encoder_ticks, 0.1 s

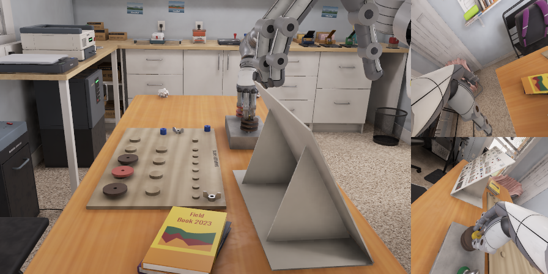R joints 82 112 -114 125 130 -30 -66, 385 -465 107, 0 0 -100, 50 87 0, 18, tips 15 32 134, 26 65 136, 7 66 136, -11 46 62. L joints 62 65 -31 120 65 -98 57, 638 284 388, 0 0 -100, -100 0 0, 104, tips 9 10 133, 25 -112 135, 6 -113 135, -11 -113 131. Torso joints 652. Base. Camera 864 626 453, -27 -90 -34, -96 28 2
2979,3318,750,3475,3524,1711,1295,18,15,32,134,26,65,136,7,66,136,-11,46,62,2752,2783,1699,3409,2791,931,2697,104,9,10,133,25,-112,135,6,-113,135,-11,-113,131,652,0,0,2048

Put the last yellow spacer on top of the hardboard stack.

2979,3318,750,3475,3524,1712,1295,31,14,26,134,26,74,136,7,74,136,-11,45,66,2752,2783,1699,3409,2791,931,2697,104,9,10,133,25,-112,135,6,-113,135,-11,-113,131,652,0,0,2048
